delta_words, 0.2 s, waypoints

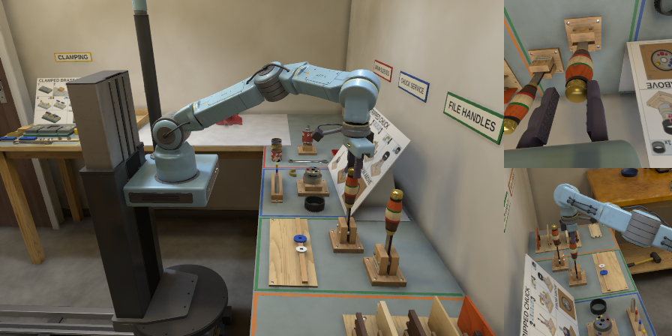R 248 362 807, -1 100 -1, -9 1 100, 36. Base. Camera 592, -1 41 91, 100 2 0

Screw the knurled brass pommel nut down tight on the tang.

R left 6 away 1 ccw 21 B500500500
